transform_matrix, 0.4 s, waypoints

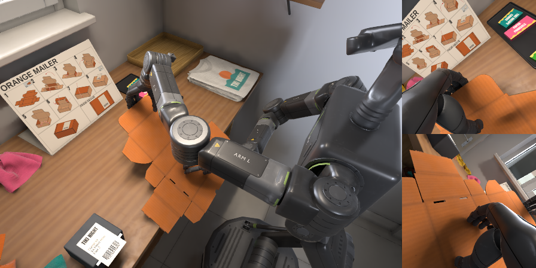R 379 53 18, 50 1 -87, 68 62 40, 69, tips 14 4 124, 21 89 125, 4 89 125, -12 89 122, -28 90 109. L 635 11 195, -20 1 -98, -98 0 20, 62, tips 15 -9 124, 21 -87 125, 4 -85 125, -12 -86 122, -27 -91 109. Base. Camera 163 600 856, 26 -64 -73, -88 -47 10
right matrix: -0.538 0.680 0.498 0.379 0.787 0.617 0.008 0.053 -0.301 0.396 -0.867 0.018; gripper: 0.069; thumb: 0.014 0.004 0.124; index: 0.021 0.089 0.125; middle: 0.004 0.089 0.125; ring: -0.012 0.089 0.122; little: -0.028 0.090 0.109
left matrix: 0.000 -0.979 -0.203 0.635 -1.000 -0.001 0.005 0.011 -0.006 0.203 -0.979 0.195; gripper: 0.062; thumb: 0.015 -0.009 0.124; index: 0.021 -0.087 0.125; middle: 0.004 -0.085 0.125; ring: -0.012 -0.086 0.122; little: -0.027 -0.091 0.109
base: 0.000 0.000 0.000

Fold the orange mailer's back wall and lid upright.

right matrix: -0.593 0.768 0.242 0.385 0.791 0.611 -0.001 0.049 -0.149 0.191 -0.970 0.009; gripper: 0.068; thumb: 0.016 0.006 0.125; middle: 0.003 0.089 0.126; little: -0.028 0.090 0.108
left matrix: 0.000 -0.984 -0.179 0.612 -1.000 -0.001 0.003 0.010 -0.003 0.179 -0.984 0.208; index: 0.021 -0.085 0.125; little: -0.028 -0.090 0.109
